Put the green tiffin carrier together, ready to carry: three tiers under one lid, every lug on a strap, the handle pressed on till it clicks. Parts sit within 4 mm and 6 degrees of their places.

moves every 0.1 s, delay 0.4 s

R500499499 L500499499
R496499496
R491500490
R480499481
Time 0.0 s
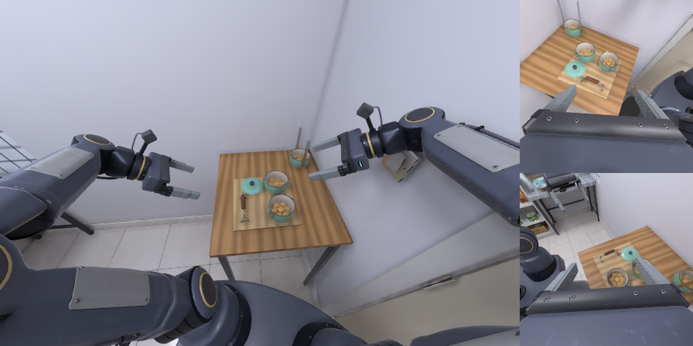C546 R539584341423559525529498596110e580538249 L454600337571566525538493408110e440537254 E518545

R469499472
R460499464
R457499461
R457499461
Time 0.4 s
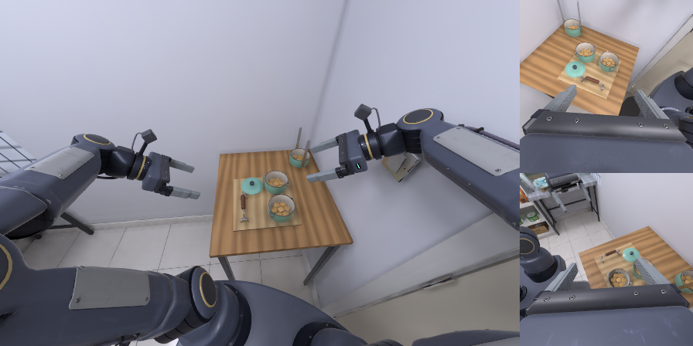C546 R535584338423559525530498596110e580537245 L454600338571566524538493408110e439537254 E518545

R458499462
R466500469
R477500479
R488499488
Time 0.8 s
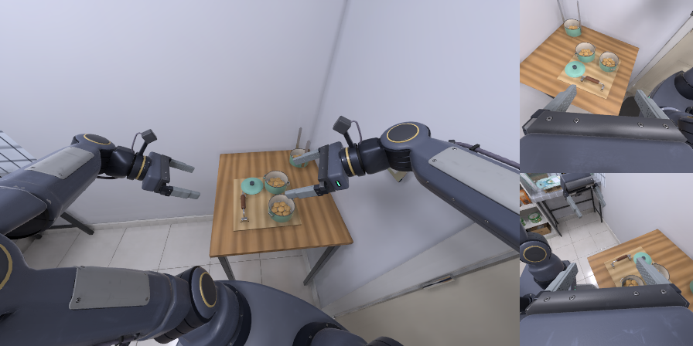C545 R517584323424559525530497595110e581537233 L454600338571566524538493408110e440537254 E518545

R496499495
hold
hold
hold
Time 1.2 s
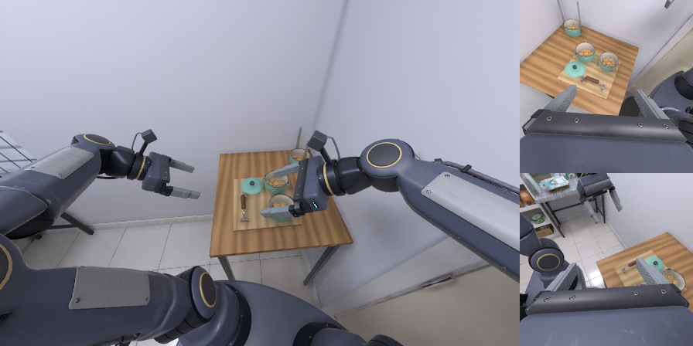C545 R507584314424559525530497595110e582538228 L454600338571566525538493408110e440537254 E518545

R500497499 L500497499
R500490499e500491500 L500491499e500491500
R500482499e500482500 L501482499e500482500
R500475500e500477500 L501475499e500477499
R501474499e500479500 L500474499e500479498
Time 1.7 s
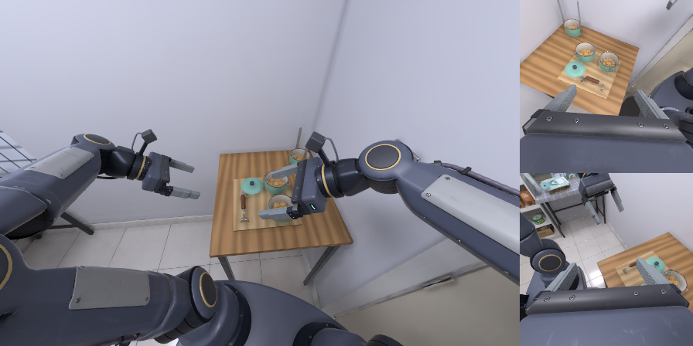C545 R506584314424559525530498596110e582538228 L454599338571566525538493408110e440537254 E518545

R501475499e500479499 L500475499e500479499
R500477499e500479500 L500477499e500478500
R500480499e500479500 L500479499e500479500
R501482500e500479500 L500481499e500479501
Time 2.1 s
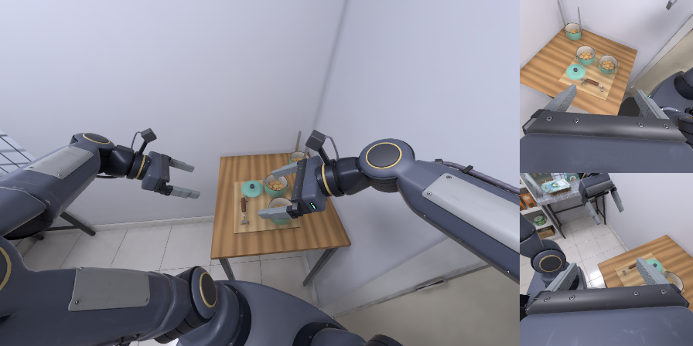C545 R506582314423559525529498596110e582538228 L454598338571566525538493408110e440537253 E518545

R500487499e500481501 L501487499e500480502
hold
hold
L500500500
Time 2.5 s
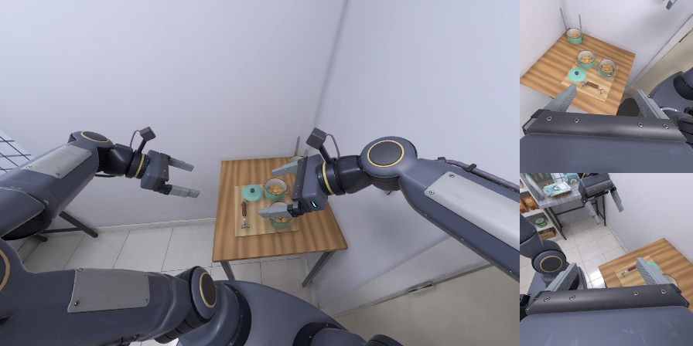C545 R506582314423559525529498596110e582538228 L454598337571566525538493408110e440537253 E518545

hold
L500499499
B500500498
B500500492
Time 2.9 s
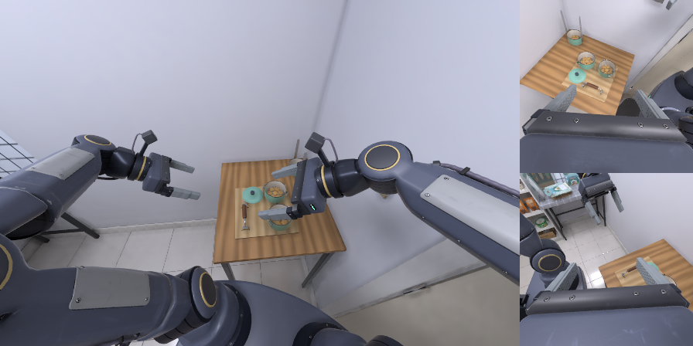C545 R506584314423559525529498596110e582538228 L454600338571566525538493408110e440537254 E518545

B501501483
B501501474
B501502465
B501502456
B502502446
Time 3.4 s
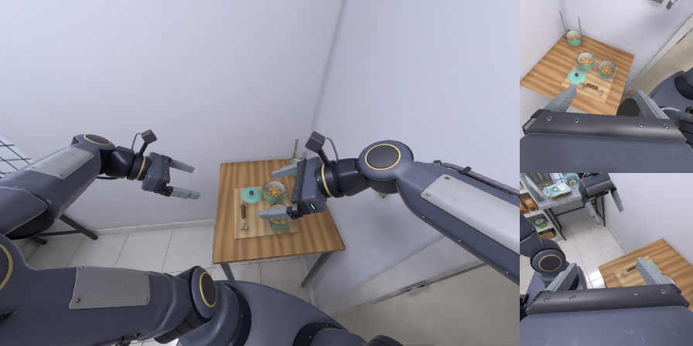C545 R506584314423559525529498596110e582538228 L454600338571566525538493408110e440537254 E518545

B503502438
B503503432
B503503427
B503503422
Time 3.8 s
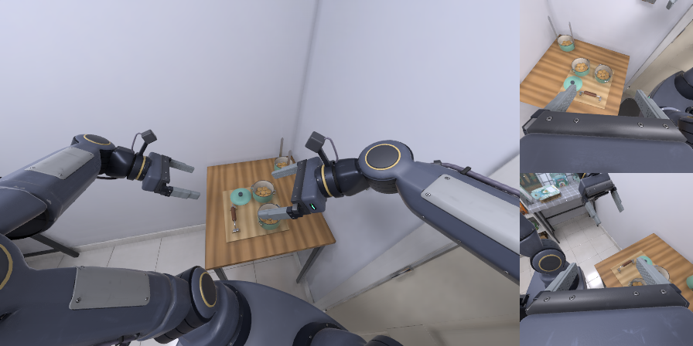C545 R506584314424559525529498596110e583538228 L454600338571566525538493408110e440537254 E518545

B503504418
B503504417
B503504414
B503503414
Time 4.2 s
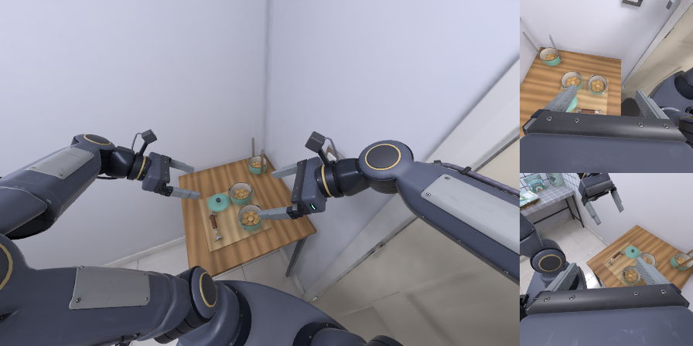C545 R506584314423559525529498596110e583538228 L454600338571566525538493408110e440537254 E518545

B503503415
B503503417
B503504423
B503504425
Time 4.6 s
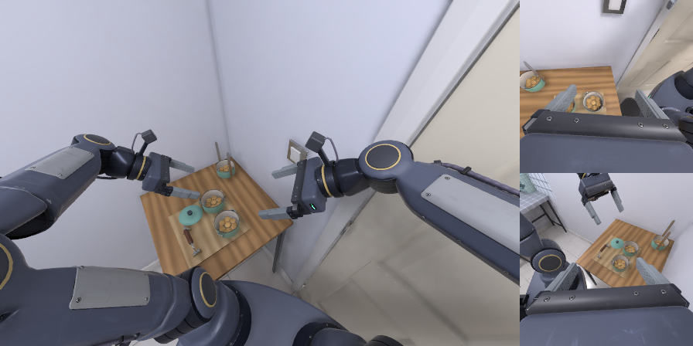C545 R506584314423559525529498596110e583538228 L454600337571566524538493408110e440537254 E518545

B503503433
B503502439
B502502446
B501502453
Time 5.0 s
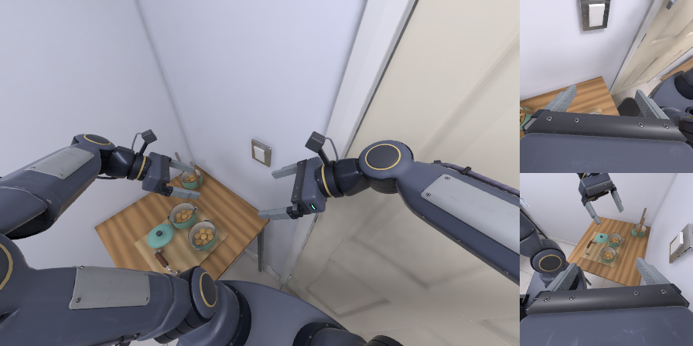C545 R506584314423559525529498596110e582538228 L454600337571566524538493408110e440537254 E518545

B501502463
B501501472
B501501481
hold
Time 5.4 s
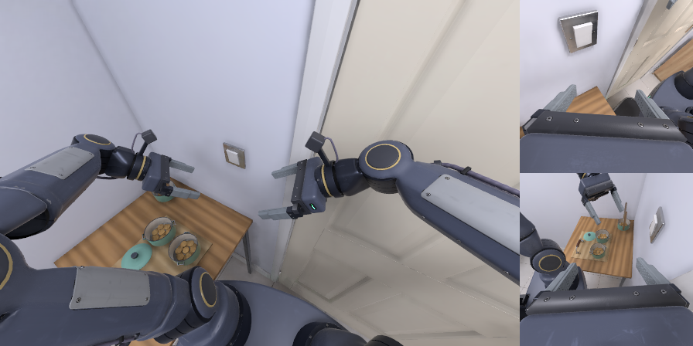C546 R506584314423559525529498596110e582538228 L454600337571566524538493408110e440537254 E518545

hold
hold
hold
hold
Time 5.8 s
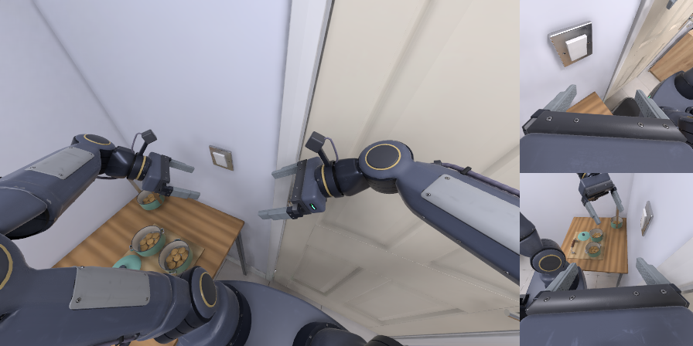C545 R506584314423559525529498596110e582538228 L454600337571566525538493408110e440537254 E518545

E505501
E523503
E553506
E588510
E619514
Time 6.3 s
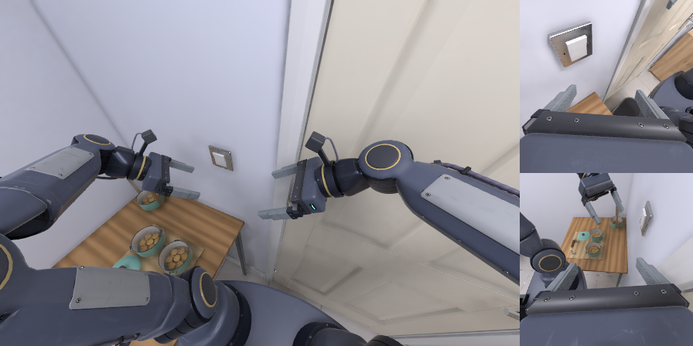C546 R507584314424559525530498595110e582538228 L454600338571566524538493408110e440537254 E518545

E639516
E647517
E641516
E623514
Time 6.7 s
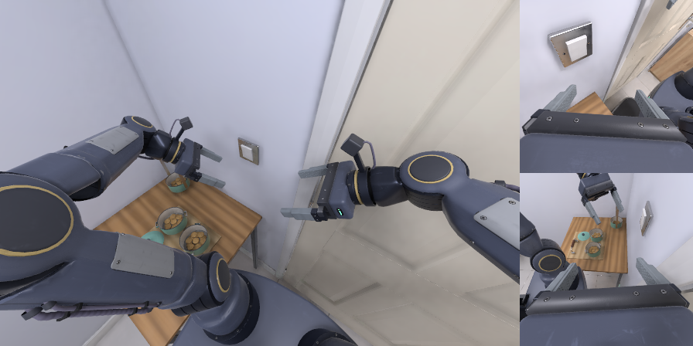C548 R531583309434559547557498582110e578537204 L488599347575566502509493401110e450536271 E535547

E594511
E558507
hold
hold
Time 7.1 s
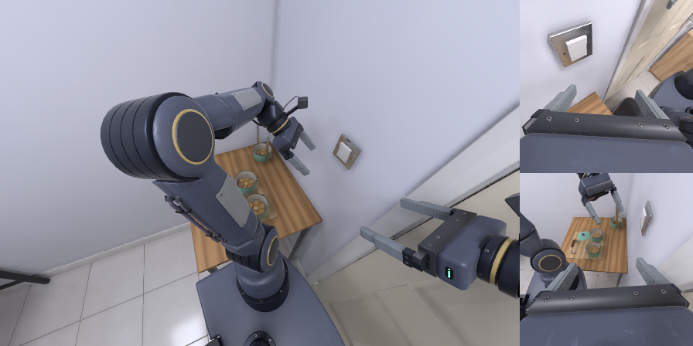C551 R570582279472559575593498537110e550536166 L555598335564566460452493412110e481535294 E569551

hold
hold
hold
hold
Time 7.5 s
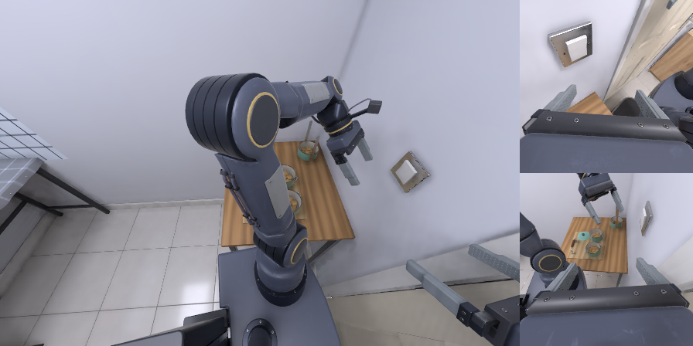C553 R578581265487559580598498518110e537535158 L575597322554566448436493424110e494534296 E580553

L498502502501497500460
L495505505501493501460
L493509508501489501460
L492511511502486501500
L490513513502484502500
L489514515503482502460
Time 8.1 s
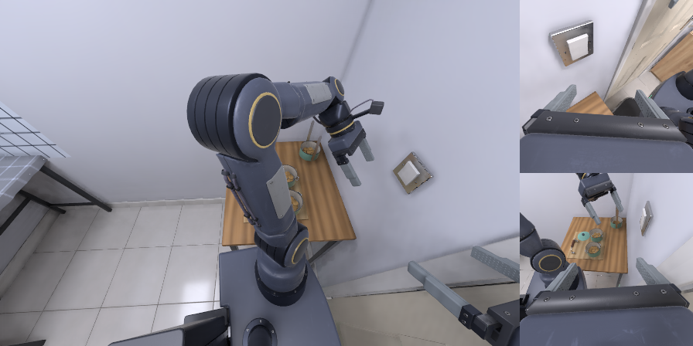C553 R578581265487559580598498517110e536535158 L574598323556567451439493421110e493534295 E580553

L488516516503480502460
L488516516502480502460
L488517516502480503472
L488517516502481503500
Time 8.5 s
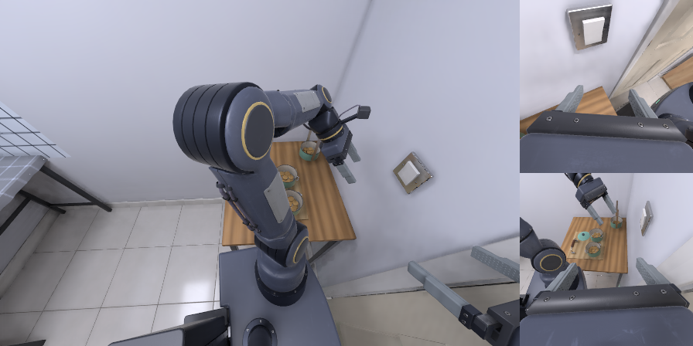C553 R578581265487559580598498517110e536535158 L571604329564569466458494409070e491534289 E580553

L487517516502481502500
L486517516502481502500
L486517516502481502500
L486517516501481502500
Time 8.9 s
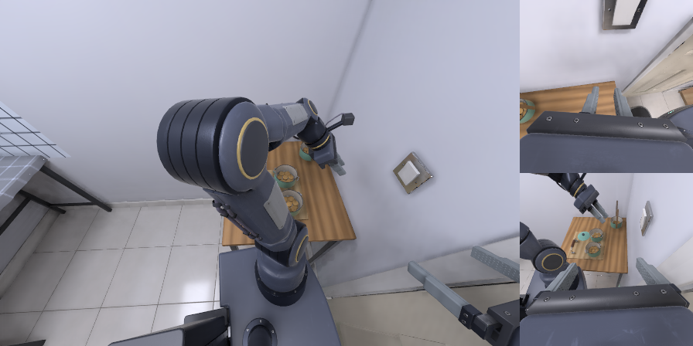C553 R578581265487559580598498517110e536535158 L566611336568572488486496401027e490534283 E580553

L486518517501480502500
L486519517501480502500
L486519516501481502500
L484519516501480502500
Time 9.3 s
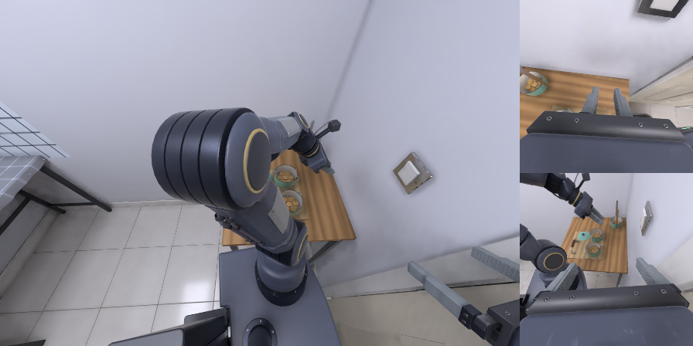C553 R578581265487559580598498517110e536535158 L561619343567574508514498401027e491534279 E580553

L484519516500480502500
L485519516500481502500
L485520516500481502500
L485520516500481502500
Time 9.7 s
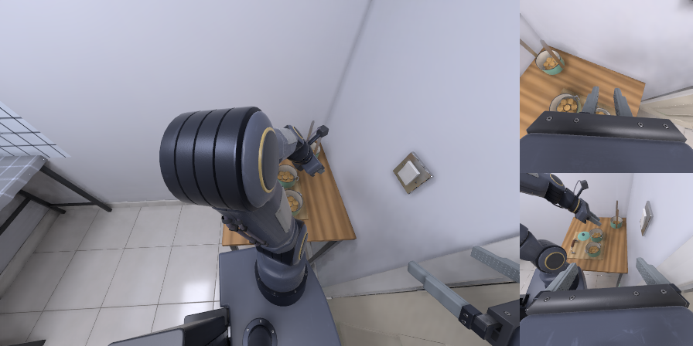C553 R578581265488559580598498517110e536535158 L555627350560575527541500409027e493534279 E580553

L485519515500481501500
L485519514500481501500
L485517512499483501500
L486517511499485501500
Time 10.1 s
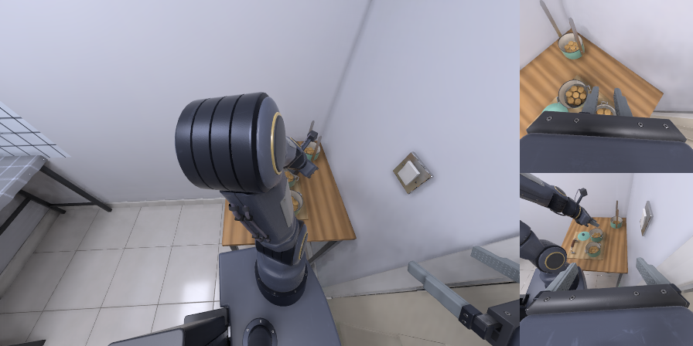C553 R578581265488559580598498517110e536535158 L548635357549577542565501424027e495533285 E580553

L487516511499486501500
L487519512499484501500
L485521513499482501500
L486521513499482501500e520502531
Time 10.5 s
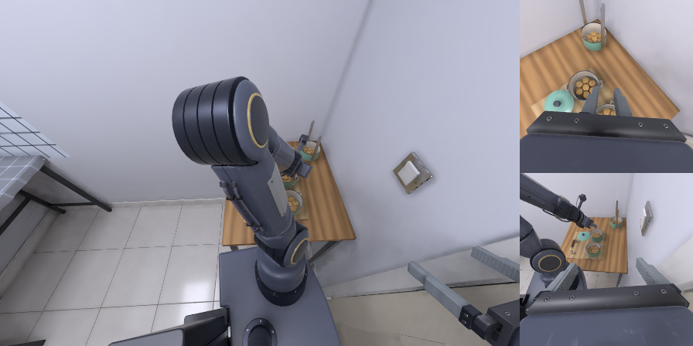C553 R578581264487559580598498517110e536535158 L542643363536578551582501442027e488536297 E580553

L487519512499484500500e530499525
L488516510499486500500e529499522
L489513508499488500500e517503520
L490511507499489500500e501508520
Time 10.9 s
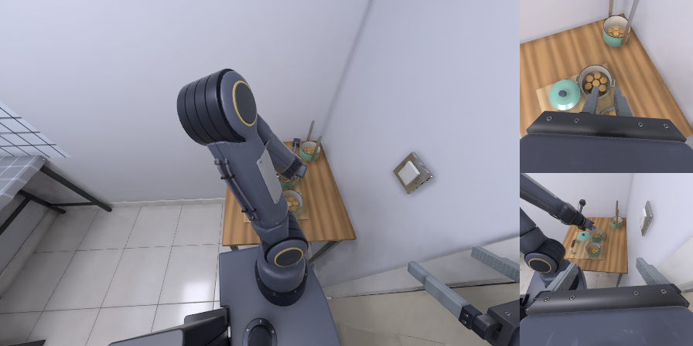C553 R578581264488559580598498517110e536535158 L537651368522579557593501463027e489539310 E580553

L491511507499490500500e489514522
L489515508499488500500e480521528
L486520510498484500500e477528534
L484522511497482500500
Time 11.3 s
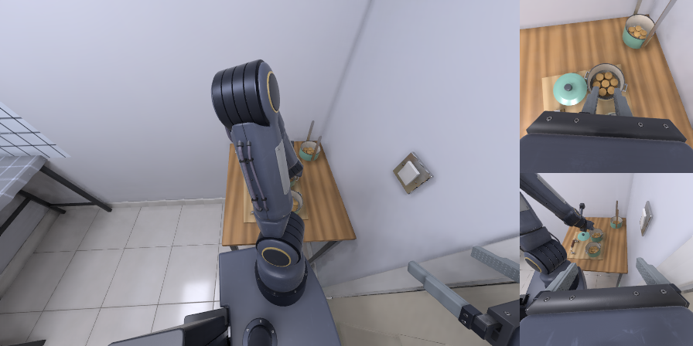C553 R578581264488559580598498517110e536535158 L532657372511580559598501480027e496540319 E580553

L485521510497483500500
L488517508498486500500
L491513506499489500500
L494508504500493500500
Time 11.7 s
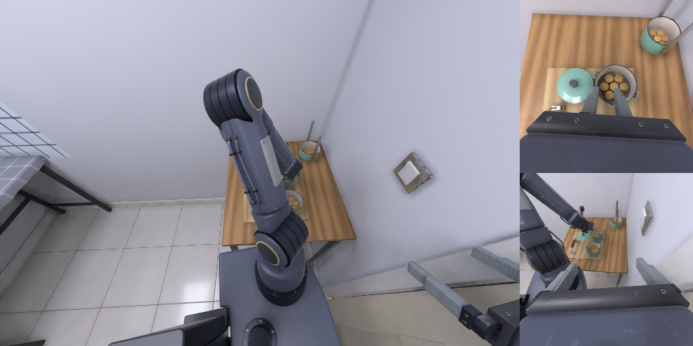C553 R578581264488559580598498517110e536535157 L527665377499582558600500502027e487551332 E580553

hold
hold
L500499499
hold
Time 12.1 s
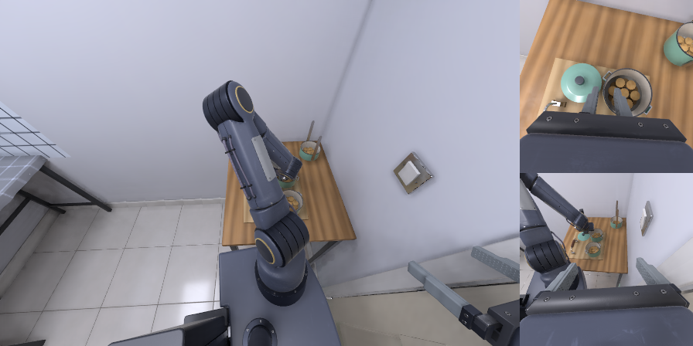C553 R578581264488559580598498517110e536535157 L523671380490583555598500518027e484559339 E580553

hold
hold
L500499498
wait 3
L498504504
L497511508
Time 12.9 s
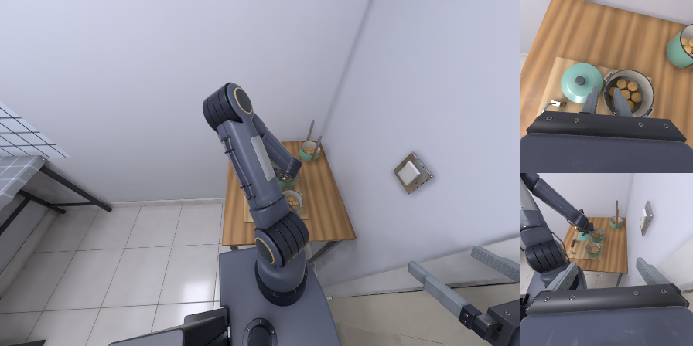C553 R578581264487559580598498517110e536535157 L523671380489583555598500518027e484559340 E580553

L497521508
L499528504
L500525501e494529519
L500517499e497519512
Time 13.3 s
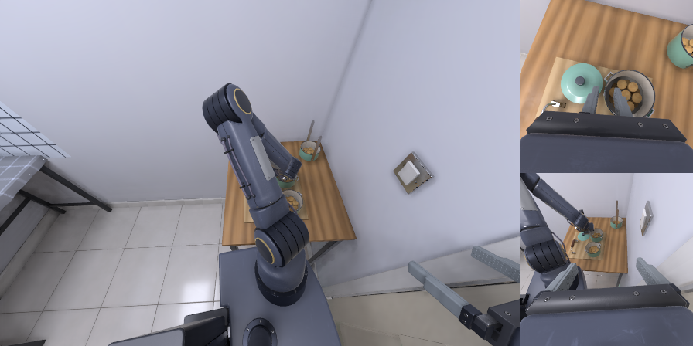C553 R578581264487559580598498517110e536535158 L522673382489583555598500518027e482562342 E580553

L500508499500500500500
hold
hold
L499499499500500500472
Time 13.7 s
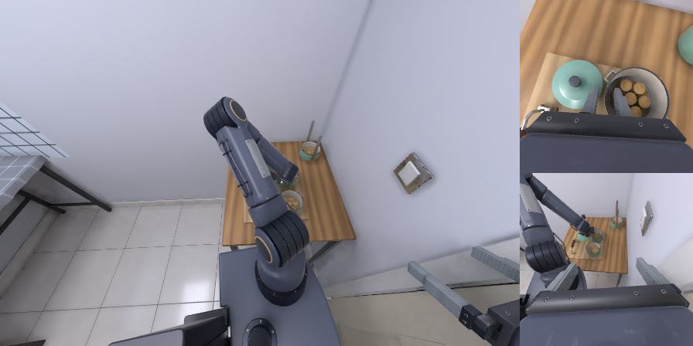C553 R578581264488559580598498517110e536535157 L522683383490583555598500518027e479574349 E580553

hold
hold
L500499499
hold
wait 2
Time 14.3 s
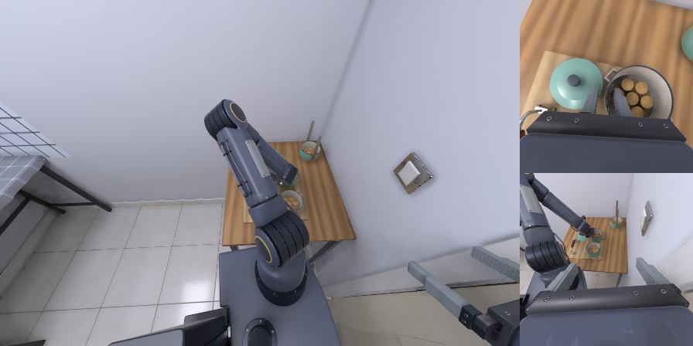C553 R578581264487559580598498517110e536535157 L522684383490583555598500518027e479575349 E580553

L500499499
hold
hold
L500492499
L501483501
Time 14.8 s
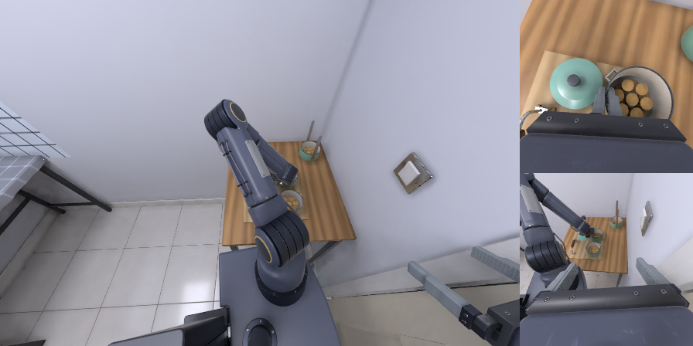C553 R578581264488559580598498517110e536535157 L522684383490583555598500518005e479575349 E580553

L506469506500504499500
L511458511500508499500
L515452517501511500500e525448464
L518451520501513500500e532451463
L521451522500515500500e534457462
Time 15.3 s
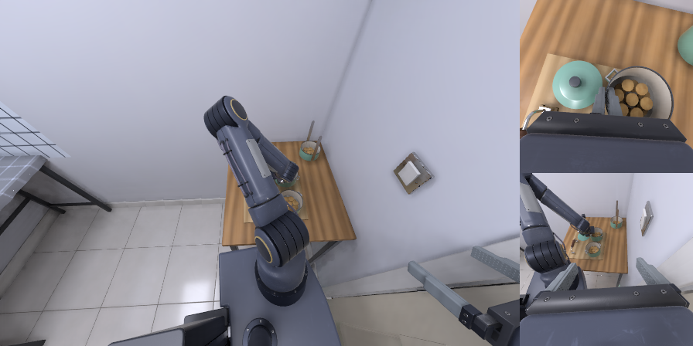C553 R578581264487559579598498517110e536535157 L523678384491583555599500516005e481567345 E580553

L522453523500515500500e531468466
L524455525501515499500e517481476
L525456527501516499500e496495489
L525459529501517499500e476509503
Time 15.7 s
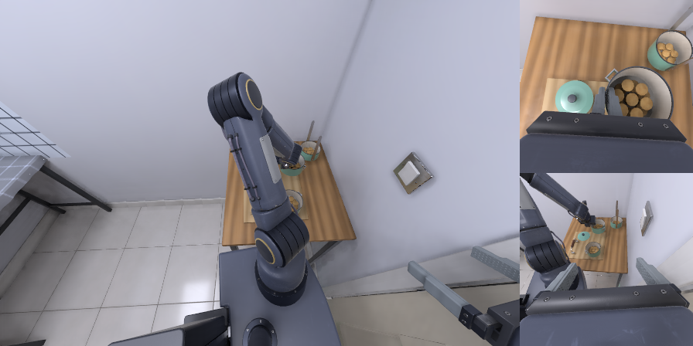C553 R578581265488559580598498517110e536535158 L530659392500583555600501498005e493547330 E580553

L527462530500518499500e466521515
L530465533500518499500
L533470535500519499500
L534480537501519500500
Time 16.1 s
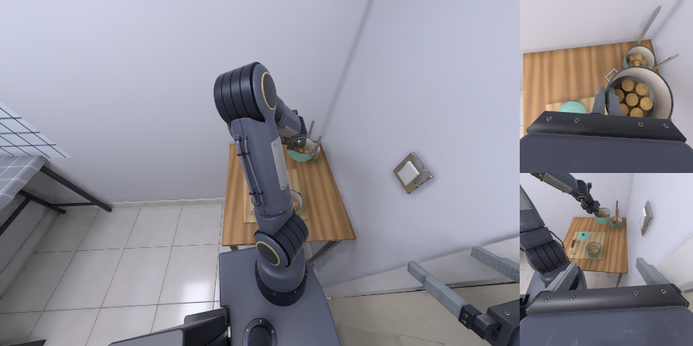C553 R578581264487559580598498517110e536535158 L541641403513583554597500475005e492544324 E580553

L537488539501519500500
L535499537501517499500
L532507534500515499500
L523509525501511499500
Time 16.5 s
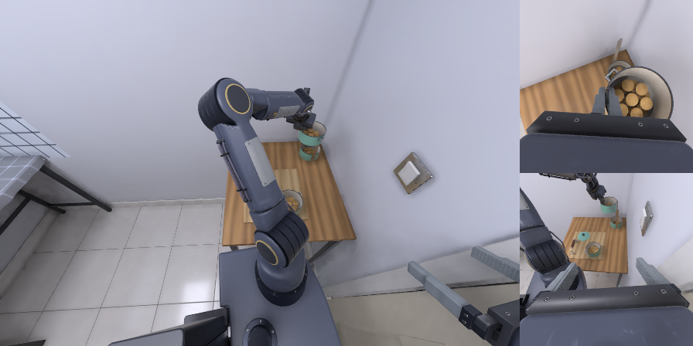C553 R578581264488559580598498517110e536535157 L555629418528583548587500450005e483559339 E580553

L515507515501507499500
L506502506
L501500501500501500500
hold
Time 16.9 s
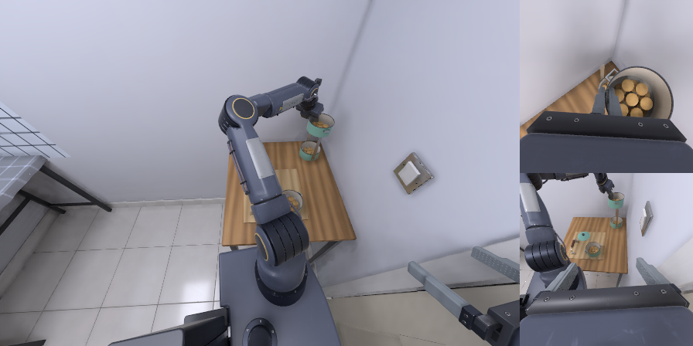C553 R578581264488559580598498517110e536535157 L568631431538583541574500432005e488577354 E580553

L499498499
L499498500
L499498505500500499500
L498499511
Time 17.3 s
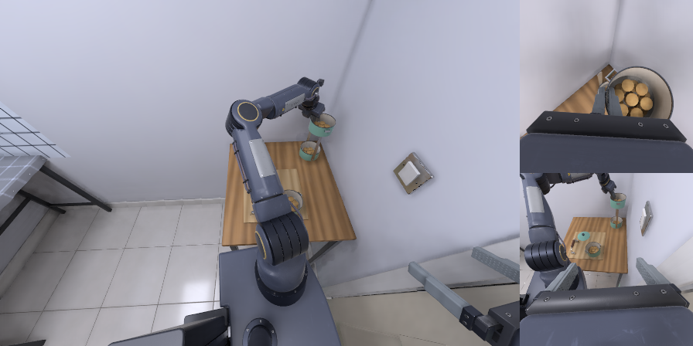C553 R578581264488559580598498517110e536535157 L570632434539583540572500430005e490579356 E580553

L497504518
L497512522500500499500
L498521515e506517509
L499525505e501513505
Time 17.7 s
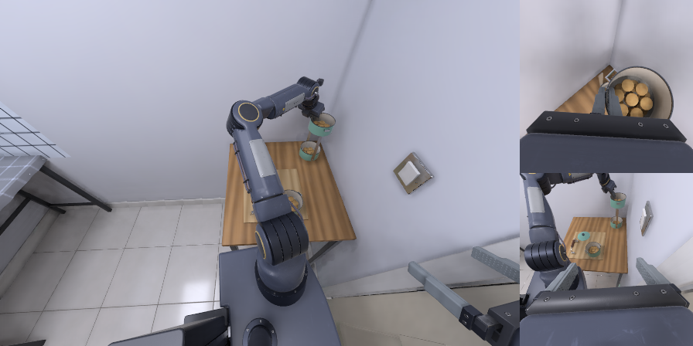C553 R578581264487559580598498517110e536535157 L570632436539583540572500430005e491581358 E580553

L499522498e498510503
L499516498e498508502
L499511498
L500508498
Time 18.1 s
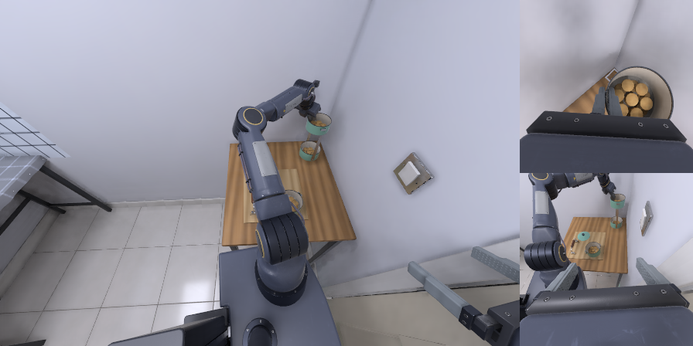C553 R578581264487559579598498517110e536535157 L569641443540583540572499430005e493588361 E580553

L499504498
L499500499
hold
hold
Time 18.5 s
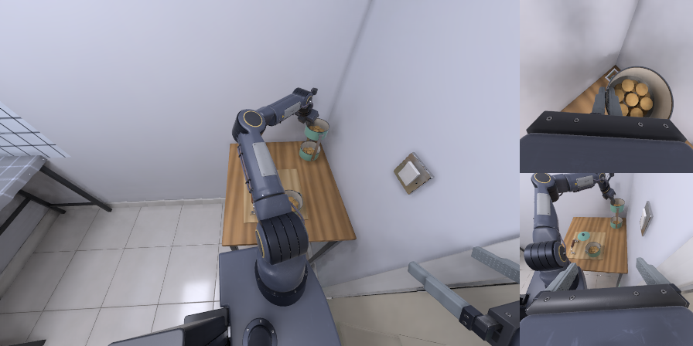C553 R578581264488559580598498517110e536535157 L569647443540583540572500430005e493590362 E580553

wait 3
L500497498
hold
hold
L499498498
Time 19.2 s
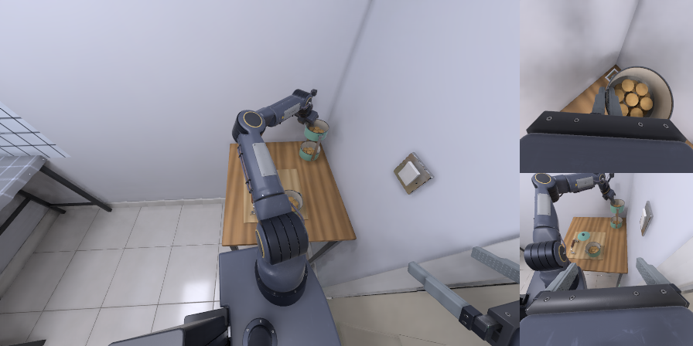C553 R578581264487559580598498517110e536535157 L569648443540583540572500430005e493591362 E580553

hold
L499501499
L499507499
L499516498
L499526498
L499533499
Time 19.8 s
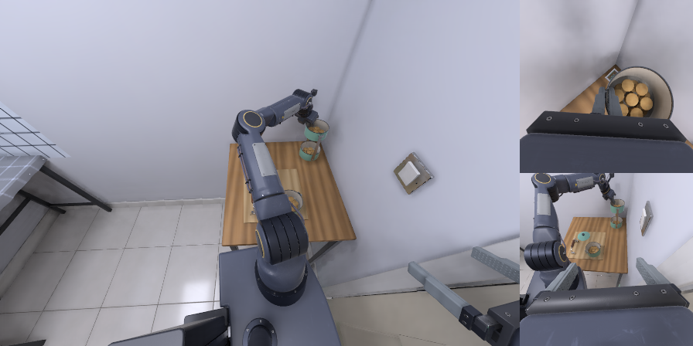C553 R578581264487559580598498517110e536535157 L569648442540583540572500430005e493591362 E580553

L500536498e501519505
L500532498e502516504
L500527498e502513503
L499518498
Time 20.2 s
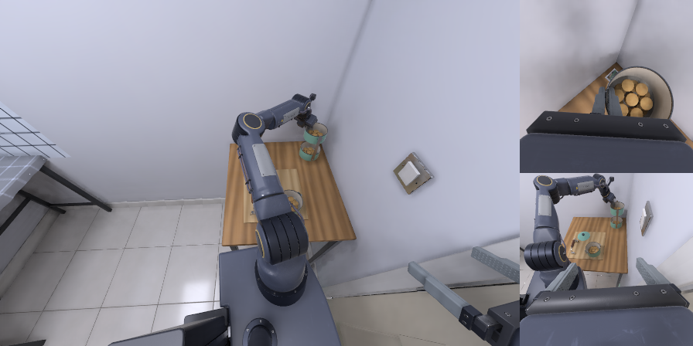C553 R578581264487559580598498517110e536535157 L569656443540583540572500430005e492596363 E580553

L499513498
L499507498
hold
hold
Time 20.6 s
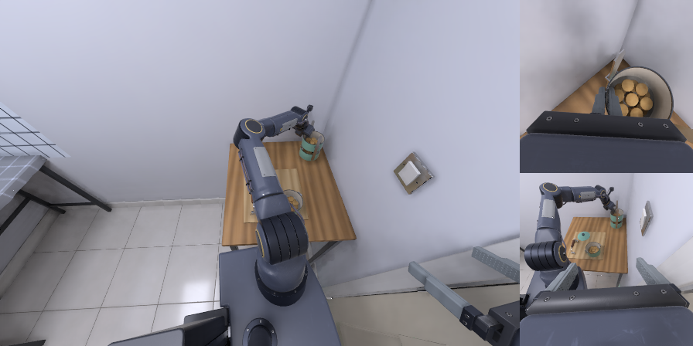C553 R578581264487559580598498517110e536535157 L569670442540583540572499430005e493602364 E580553

L499499499500500500519
hold
hold
hold
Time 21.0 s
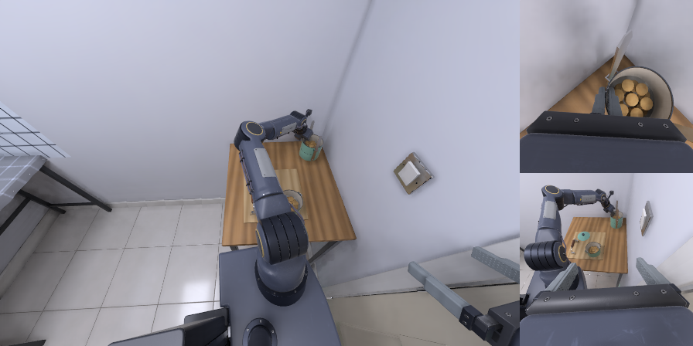C553 R578581264487559580598498517110e536535157 L569673442539583540572500430005e493603365 E580553

hold
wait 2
L500499499
hold
hold
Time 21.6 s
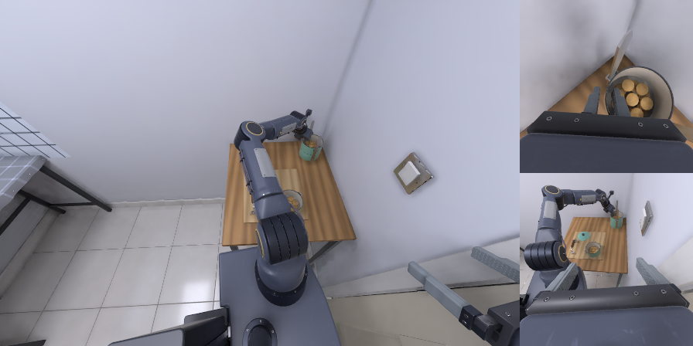C553 R578581264487559580598498517110e536535157 L569673442540583540572499430024e493603365 E580553

hold
L499491499
L499483498
L496472490500503500500
L493468480500505500500
L486475466500509500500
L482488453500512500500e464480480
